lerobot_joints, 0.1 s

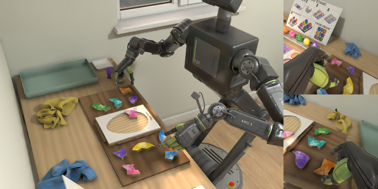R joints -21 44 26 137 54 -78 35, 346 -311 60, 5 34 -94, 99 -17 -1, 44, tips 15 6 125, 15 87 126, 7 44 75, -10 40 66, -22 39 60. L joints 22 65 -30 135 26 -57 115, 471 204 141, 44 -66 -62, -83 -56 1, 31, tips 15 -15 125, 15 -79 125, 6 -44 74, -10 -40 66, -22 -39 59. Torso joints 348. Base. Camera 1010 867 953, -45 -68 -58, -84 55 0
{"right_j1.pos": -20.6, "right_j2.pos": 43.6, "right_j3.pos": 26.2, "right_j4.pos": 137.3, "right_j5.pos": 53.8, "right_j6.pos": -77.6, "right_j7.pos": 35.2, "right_grip.pos": 46, "right_thumb_x.pos": 15.3, "right_thumb_y.pos": 6.2, "right_thumb_z.pos": 124.5, "right_index_x.pos": 15.4, "right_index_y.pos": 86.9, "right_index_z.pos": 125.5, "right_middle_x.pos": 6.6, "right_middle_y.pos": 43.8, "right_middle_z.pos": 74.9, "right_ring_x.pos": -9.7, "right_ring_y.pos": 40.1, "right_ring_z.pos": 66.1, "right_little_x.pos": -21.6, "right_little_y.pos": 39.4, "right_little_z.pos": 59.6, "left_j1.pos": 21.8, "left_j2.pos": 65.4, "left_j3.pos": -30.5, "left_j4.pos": 134.7, "left_j5.pos": 26.1, "left_j6.pos": -56.9, "left_j7.pos": 115.3, "left_grip.pos": 32, "left_thumb_x.pos": 15.0, "left_thumb_y.pos": -15.1, "left_thumb_z.pos": 124.5, "left_index_x.pos": 15.0, "left_index_y.pos": -78.8, "left_index_z.pos": 125.4, "left_middle_x.pos": 6.1, "left_middle_y.pos": -43.5, "left_middle_z.pos": 74.2, "left_ring_x.pos": -9.9, "left_ring_y.pos": -40.0, "left_ring_z.pos": 65.8, "left_little_x.pos": -21.6, "left_little_y.pos": -39.2, "left_little_z.pos": 59.4, "t1.pos": 347.5, "forward.pos": 0.0, "left.pos": 0.0, "turn_left.pos": 0.0}

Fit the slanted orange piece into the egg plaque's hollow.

{"right_j1.pos": -21.2, "right_j2.pos": 43.2, "right_j3.pos": 26.2, "right_j4.pos": 137.9, "right_j5.pos": 53.3, "right_j6.pos": -77.6, "right_j7.pos": 35.3, "right_grip.pos": 44, "right_thumb_x.pos": 15.3, "right_thumb_y.pos": 7.2, "right_thumb_z.pos": 124.5, "right_index_x.pos": 15.4, "right_index_y.pos": 83.9, "right_index_z.pos": 125.5, "right_middle_x.pos": 6.6, "right_middle_y.pos": 43.8, "right_middle_z.pos": 73.9, "right_ring_x.pos": -9.7, "right_ring_y.pos": 40.1, "right_ring_z.pos": 66.6, "right_little_x.pos": -21.5, "right_little_y.pos": 39.5, "right_little_z.pos": 59.5, "left_j1.pos": 21.8, "left_j2.pos": 65.3, "left_j3.pos": -30.5, "left_j4.pos": 134.7, "left_j5.pos": 26.1, "left_j6.pos": -56.9, "left_j7.pos": 115.3, "left_grip.pos": 32, "left_thumb_x.pos": 14.9, "left_thumb_y.pos": -15.4, "left_thumb_z.pos": 124.5, "left_index_x.pos": 14.9, "left_index_y.pos": -79.7, "left_index_z.pos": 125.4, "left_middle_x.pos": 6.1, "left_middle_y.pos": -43.6, "left_middle_z.pos": 73.8, "left_ring_x.pos": -10.0, "left_ring_y.pos": -40.0, "left_ring_z.pos": 65.3, "left_little_x.pos": -21.4, "left_little_y.pos": -39.2, "left_little_z.pos": 59.4, "t1.pos": 347.5, "forward.pos": 0.0, "left.pos": 0.0, "turn_left.pos": 0.0}
